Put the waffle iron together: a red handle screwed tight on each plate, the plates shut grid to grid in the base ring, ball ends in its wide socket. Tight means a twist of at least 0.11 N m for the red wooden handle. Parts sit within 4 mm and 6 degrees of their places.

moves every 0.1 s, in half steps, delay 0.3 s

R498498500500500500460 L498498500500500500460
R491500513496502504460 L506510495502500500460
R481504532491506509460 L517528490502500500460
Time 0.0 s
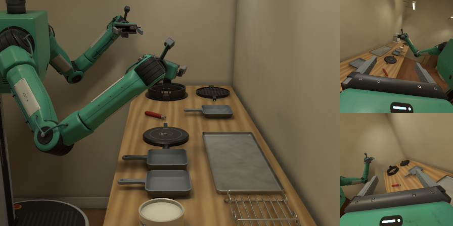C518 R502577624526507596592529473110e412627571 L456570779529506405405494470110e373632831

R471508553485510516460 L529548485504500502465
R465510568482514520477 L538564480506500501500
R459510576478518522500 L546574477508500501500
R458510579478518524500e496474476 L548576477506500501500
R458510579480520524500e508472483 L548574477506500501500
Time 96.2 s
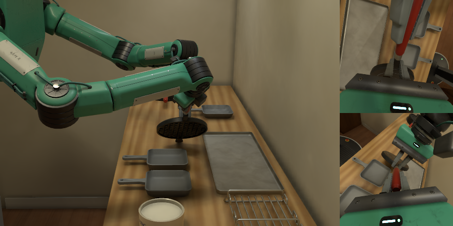C518 R516603579493565575577455546020e433577503 L516615592502595469400500493016e459581683

R496498501492570583500
R496498501492570583500
R496496501490570584500
R497496503490570584500
R497496503491570581500
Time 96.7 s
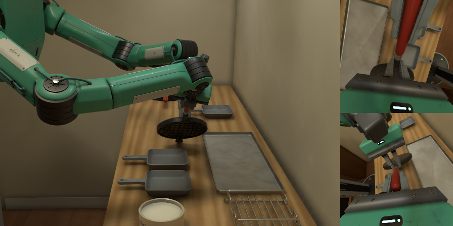C518 R516603579493565576596526486020e433574502 L516615592502595469400500493016e459581683

R496498501491570581500e510478499
R496498501492572583500
R497498503492570583500
R499498502492570583500
R499498502492570583500
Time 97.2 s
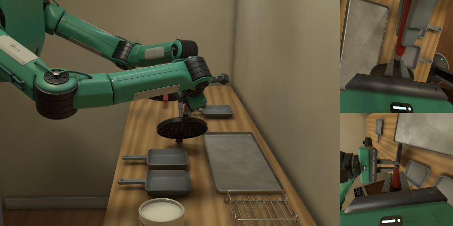C518 R516603579494565575530573439020e434570500 L516615592502595469400500492016e459581683

R497498503492570583500
R497498503492572583500
R497498503492572583500
R499498502491570581500
R498498501493570581500
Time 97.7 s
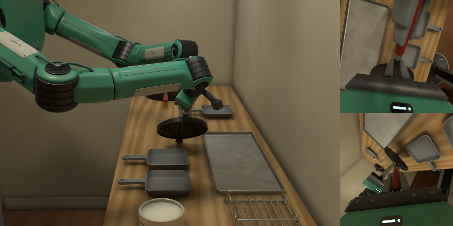C518 R516603579493565575437556446020e435566498 L516615592502595469400500492016e459581683

R498498501493570581500
R498498501491570581500
R498498501492572583500
R496498501491572581500
R496498499495556564516
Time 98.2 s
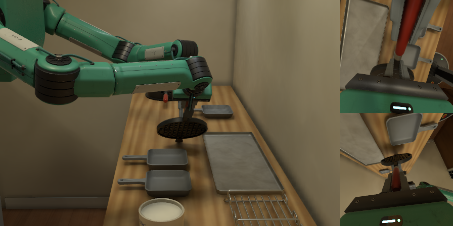C518 R516603579493565575401488501020e435561497 L516615592502595469400500493016e459581683

R496498501496528532500
R498498501
L497494503499500498500
R497498503501484481500
R497496503503456449500
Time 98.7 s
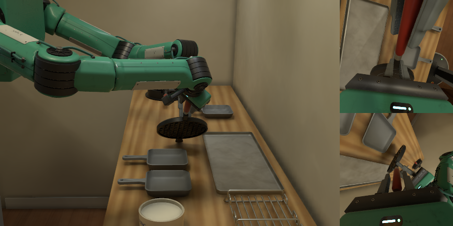C518 R516603579494566575429444543036e436556496 L516615592502595469400500493016e459581683

R497498503505436428500
R497496503507430419500
R497498503507430419500
R497496503507428417500
R497496503507428417500
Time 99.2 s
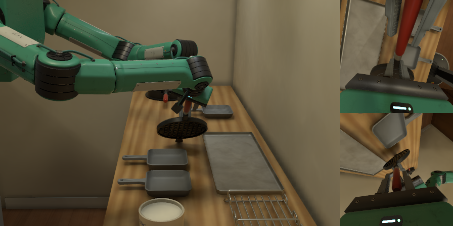C518 R516603579493566575404474514036e436559497 L516615592503595469400501492016e459581683

R497498503507428417500
R497498503507430419500
R497498503507430419500
R497496503507430417500
R496498501507428417500
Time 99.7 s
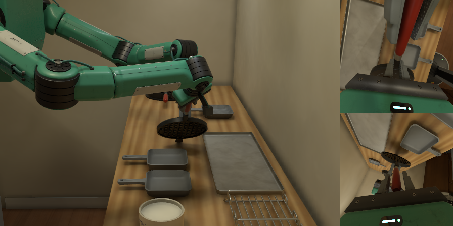C518 R516603579493566575424545454036e435564498 L516615592503595469400501492016e459581683

R496498501507428417500
R496498501507428417500
R497498503507430417500
R497496503507430419500
R497498503507428419500
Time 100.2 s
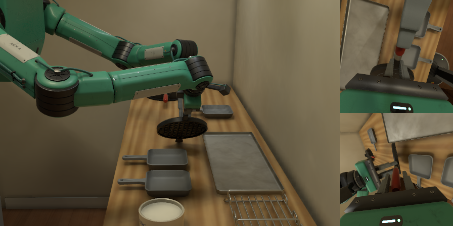C518 R516603579493566575511575435036e434569500 L516615592503595469400501492016e459581683

R497498503507428417500
R499498502507430417500
R498498501507428417500
R496498501507428419500
R497498503507428419500
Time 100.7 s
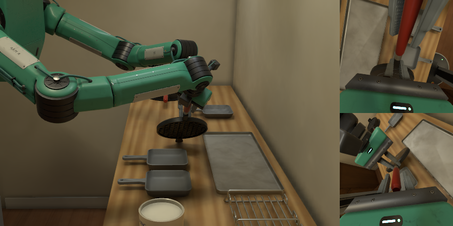C518 R516603579493566575584545468036e434573501 L516615592503595469400501492016e459581683

R499496502507428417500
R499498502507430417500
R497498503507428417500
R497498505507428417500
R499496504505444436500
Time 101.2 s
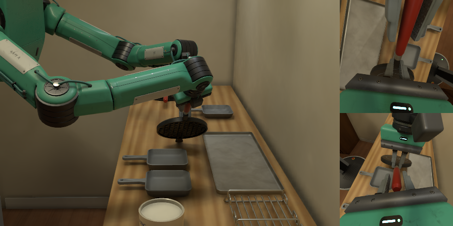C518 R516603579493566575587468536036e433576503 L516615592503595469400501492016e459581683

R499496502502472468500
hold
hold
R496498501
hold
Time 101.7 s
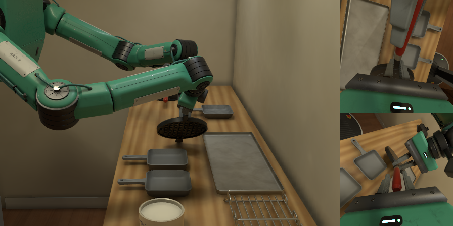C518 R516603579493566575537432563036e433578504 L516615592503595469400501492016e459581683

hold
R497498503
hold
hold
R496498501499500498464
hold
R497498503500500500500
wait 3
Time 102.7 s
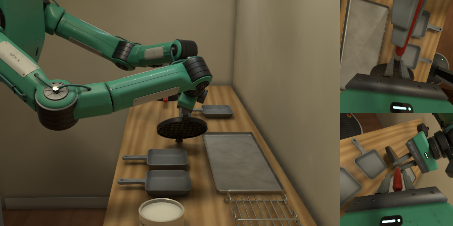C518 R516604579494566575537432563036e433578504 L516615592503595469400501492016e459581683

hold
hold
R496498499496516518500 L499492504
R496498499495542549500
R496498499493562572500
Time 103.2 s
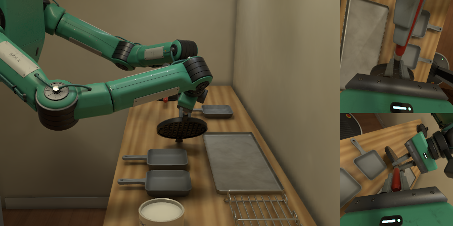C518 R516603579494566575537432563020e433579504 L516615592503595469400501493016e459581683

R496498499491570581500e507482496
R496498499492572583500
R496498501492572583500
R496498501492572583500
R496498501492572583500
